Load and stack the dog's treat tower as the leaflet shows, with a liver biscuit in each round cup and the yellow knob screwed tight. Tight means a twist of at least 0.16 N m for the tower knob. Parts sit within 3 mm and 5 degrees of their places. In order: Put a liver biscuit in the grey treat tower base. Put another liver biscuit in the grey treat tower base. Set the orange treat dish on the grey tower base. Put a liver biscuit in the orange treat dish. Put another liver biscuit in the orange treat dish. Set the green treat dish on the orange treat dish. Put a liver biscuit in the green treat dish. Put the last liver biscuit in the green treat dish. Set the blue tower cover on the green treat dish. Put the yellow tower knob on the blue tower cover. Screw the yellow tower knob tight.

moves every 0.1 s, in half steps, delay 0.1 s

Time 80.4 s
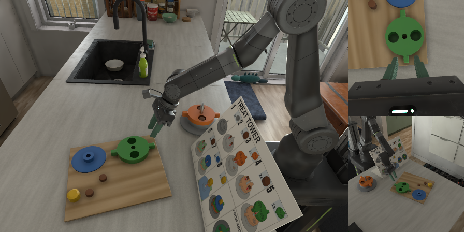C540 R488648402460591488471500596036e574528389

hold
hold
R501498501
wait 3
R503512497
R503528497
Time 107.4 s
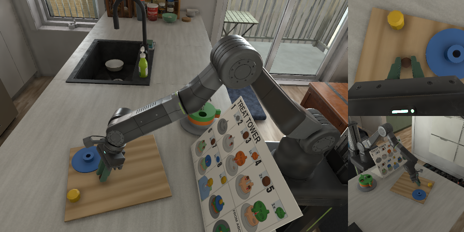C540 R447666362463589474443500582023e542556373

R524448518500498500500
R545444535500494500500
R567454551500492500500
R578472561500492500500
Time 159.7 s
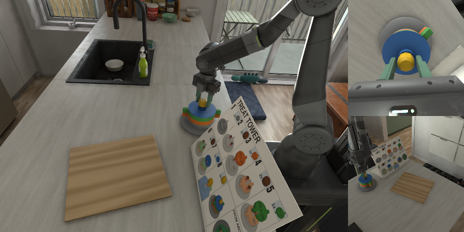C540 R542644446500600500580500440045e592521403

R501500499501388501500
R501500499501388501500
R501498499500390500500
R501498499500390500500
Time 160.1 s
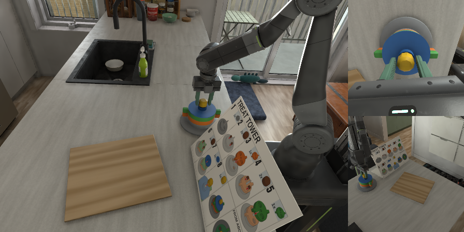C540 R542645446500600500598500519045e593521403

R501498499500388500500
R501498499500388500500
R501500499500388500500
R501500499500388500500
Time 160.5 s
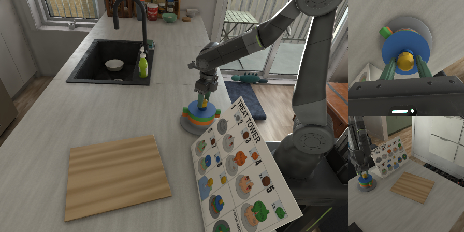C540 R542644446500600499552501586045e593521403

R501498499501388501500
R501498499501388501500
R501500499500388500500
R501500499500388500500
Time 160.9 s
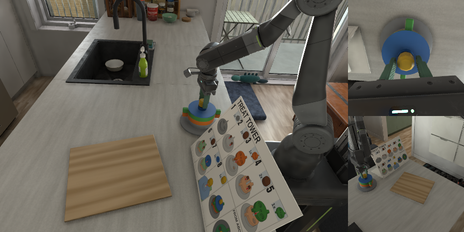C540 R542644446500600500471500596045e593521403

R501498499501388501500
R503498500501388501500
R501500499500388500500
R501500499500388500500
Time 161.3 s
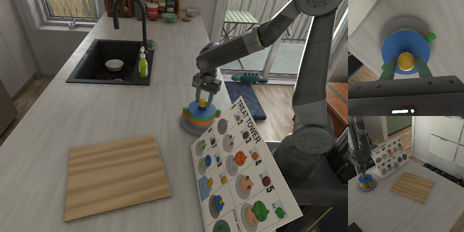C540 R542644446500600500409500542045e593521403

R501498499501388501500
R501498499501396501500
R501498499500436500500
R501500499500476500500
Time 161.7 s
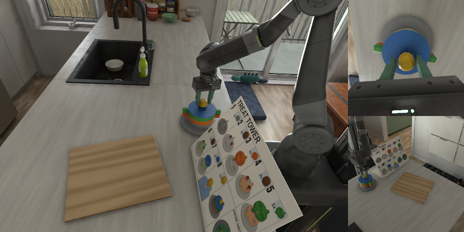C540 R542644446500600500407500463045e593521403

hold
R501498499500500500482
hold
hold
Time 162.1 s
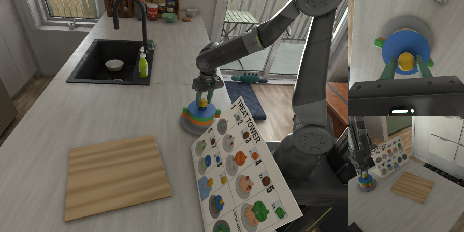C540 R542645446500600500412500453045e592521403

R501500499
hold
hold
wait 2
R503500500500548500500
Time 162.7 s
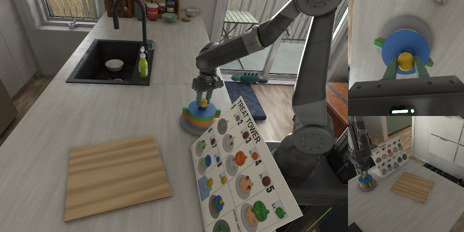C540 R542644446500600500412500453037e592521403

R503500500500594500500
R503500500500610500500
R503500500500612500500
R503500500500614500500
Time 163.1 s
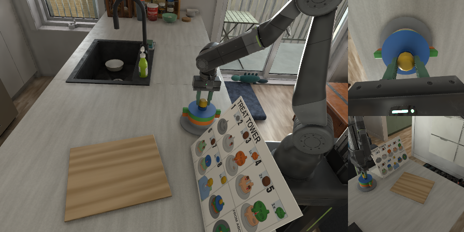C540 R542644446500600500400500505037e593521403

R503500500500614500500
R503500500500612500500
R503500500500612500500
R503500500500614500500
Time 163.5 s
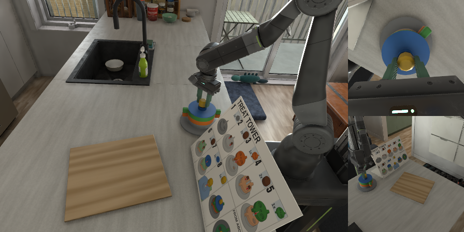C540 R542644446500600500437500578037e593521403

R503500500499614499500
R503500500499614499500
R503500500500612500500
R503500500500612500500
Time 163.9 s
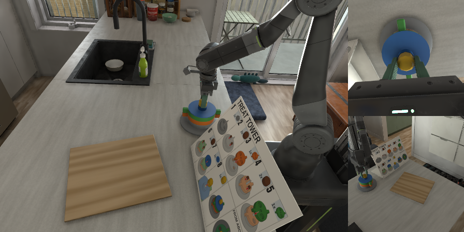C540 R542645446500600500516500599037e592521403

R503500500500614500500
R503500500500614500500
R503500500499614501500
R503500500499614501500
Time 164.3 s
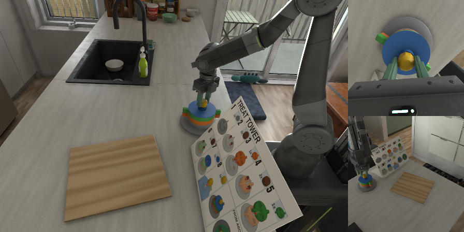C540 R542645446500600500584500554037e592521403

R503500500500612500500
R503500500500612500500
R503500500499614501500
R503500500500614500500
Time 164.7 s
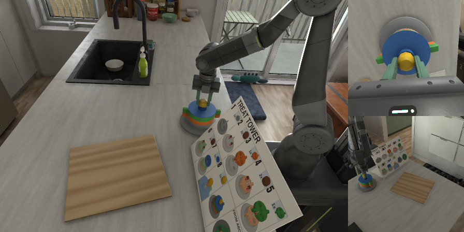C540 R542645446500600500597500474037e592521403

R503500500500612500500
R503500500500612500500
R503500500500606500510
R503500500500566500508
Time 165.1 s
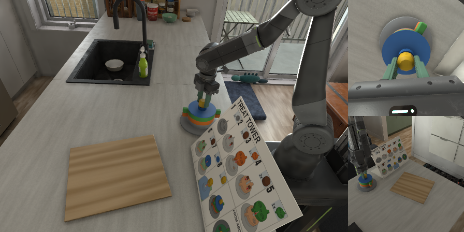C540 R542645446500600500545500411037e592521403

R503500500500524500500
hold
hold
hold
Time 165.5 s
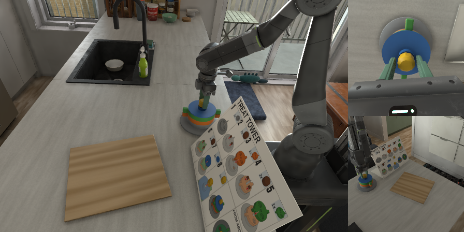C540 R542645446500600499517500401047e592521403

hold
hold
R501498499500454500500
R501498499500408500500
R501500499501390501500
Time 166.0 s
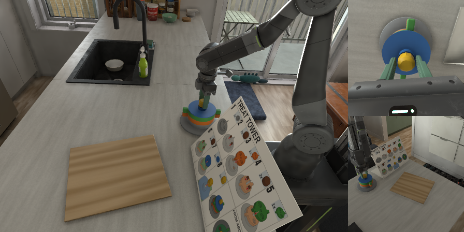C540 R542645446500600499530499405045e592521403

R501500499501388501500
R501498499500388500500
R501498499500388500500
R501500499500388500500
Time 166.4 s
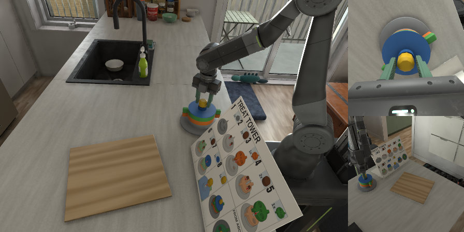C540 R542645446500600500591500458045e592521403

R501500499500388500500
R501498499500388500500
R501498499500388500500
R501498499501388501500
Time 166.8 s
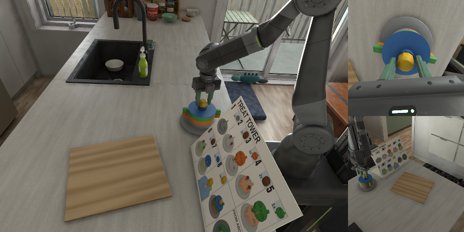C540 R542645446500600500592500539045e592521403

R501500499501388501500
R501500499500388500500
R501500499500388500500
R501498499500388500500
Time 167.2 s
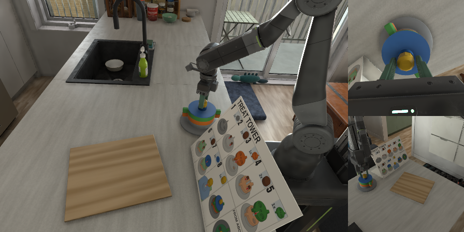C540 R542645446500600500532500595045e592521403

R501498499500388500500
R501498499501388501500
R501500499501388501500
R501500499501388501500
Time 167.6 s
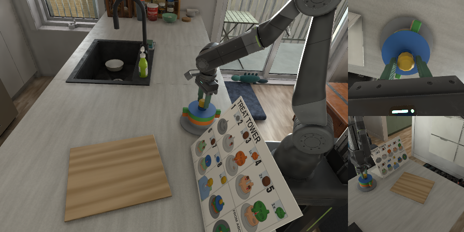C540 R542645446500600499451500587045e592521403

R501498499501388499500
R503498500501388499500
R501500499500390500500
R501500499499390501500
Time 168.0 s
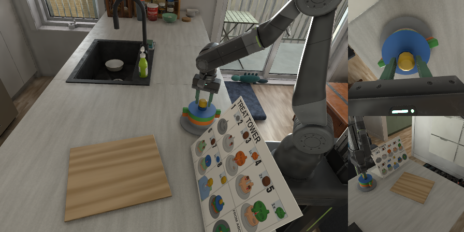C540 R542645446500600500402500522045e592521403

R501498499500396500500
R501498499501434501500
R501500499500476500500
hold
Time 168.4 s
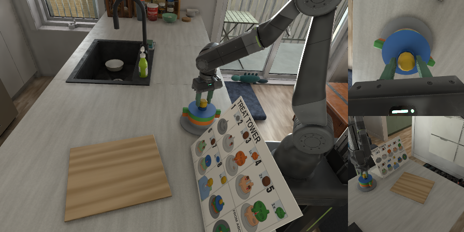C540 R542645446500600500411500455045e592521403

R501498499500500500482
R501498499
hold
hold
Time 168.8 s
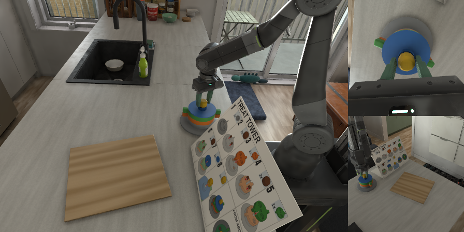C540 R542645446500600500412500453037e592521403

hold
hold
R503500500500548500500
R503500500500594500500
R503500500500610500500
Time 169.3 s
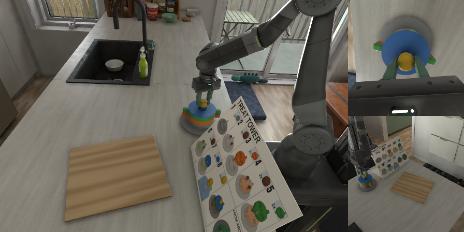C540 R542645446500600500403500475037e592521403

R503500500500612500500
R503500500500614500500
R503500500500614500500
R503500500500612500500
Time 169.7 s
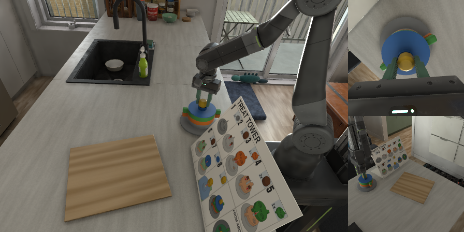C540 R542645446500600500416500555037e592521403

R503500500500612500500
R503500500500614500500
R503500500500614500500
R503500500500612500500
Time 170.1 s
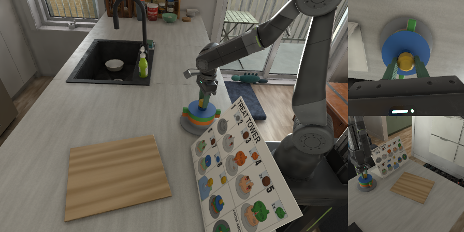C540 R542645446500600500485500599037e592521403

R503500500500612500500
R503500500500614500500
R503500500500614500500
R503500500500612500500
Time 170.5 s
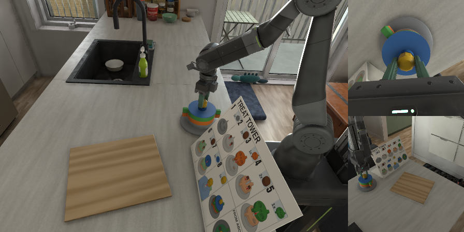C540 R542645446500600500563500577037e592521403

R503500500500612500500
R503500500500614500500
R503500500500614500500
R503500500500612500500
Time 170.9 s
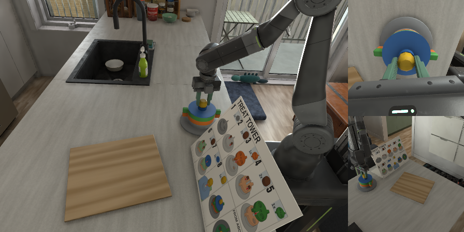C540 R542645446500600500600500505037e592521403

R503500500500612500500
R503500500500614500500
R503500500500610500500
R503500500500590500500
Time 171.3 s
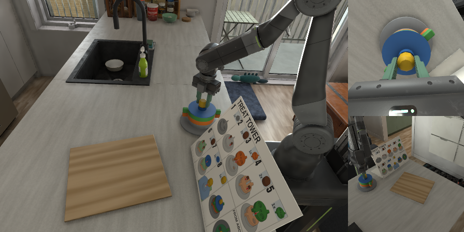C540 R542645446500600500571500429037e592522403

R503500500500570500500
R503500500500560500500
R503500500500554500500
R503500500500536500500
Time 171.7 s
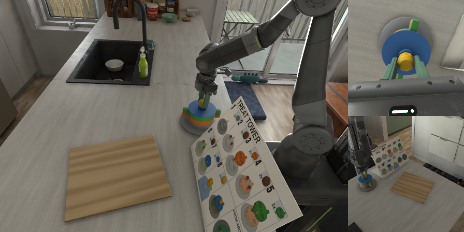C540 R542645446500600500528500404037e592522403

hold
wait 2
R500500500500504500517
hold
hold
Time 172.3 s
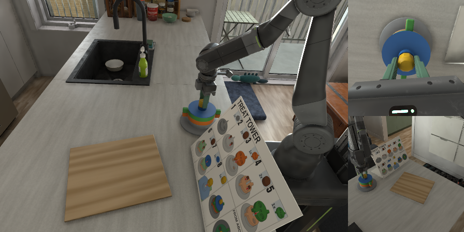C540 R542645446500600500519500402036e592522403

hold
hold
hold
R503490497
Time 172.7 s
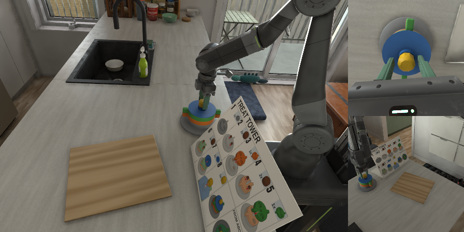C540 R542645446500600500517500401053e592522403

R503474497
R504450499
R508426500
R525418500
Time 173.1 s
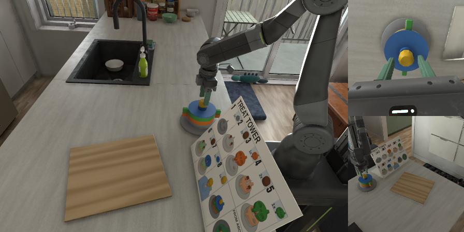C540 R542638446500600500517500401053e596520401

R551424499
R565436499
R564448500
R551464499500500500500
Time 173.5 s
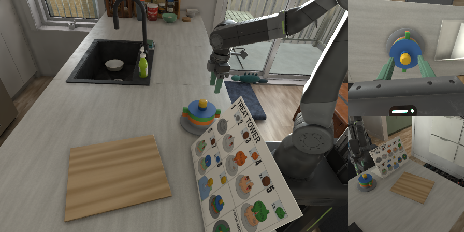C540 R553622446500600500517500401053e610516395

R535476501
R520486500
hold
hold
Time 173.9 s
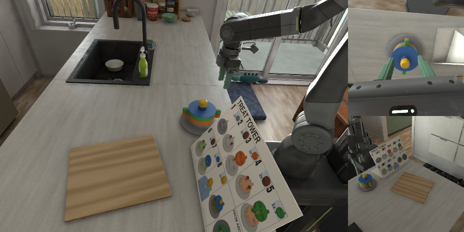C540 R559618446500600500517500401053e619515391

hold
hold
hold
hold
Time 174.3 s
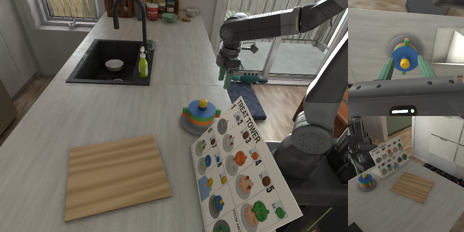C540 R559618446500600500517500401053e619515391

hold
hold
hold
hold
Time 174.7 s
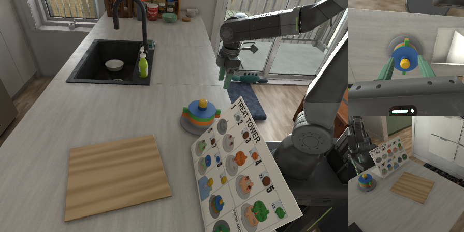C540 R559618446500600500517500401053e619515391

hold
hold
hold
hold
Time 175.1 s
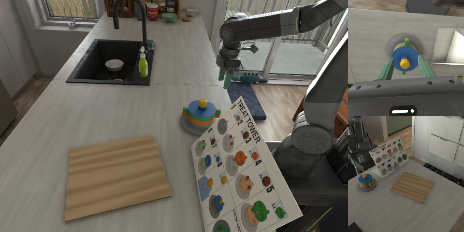C540 R559618446500600500517500401053e619515391

done
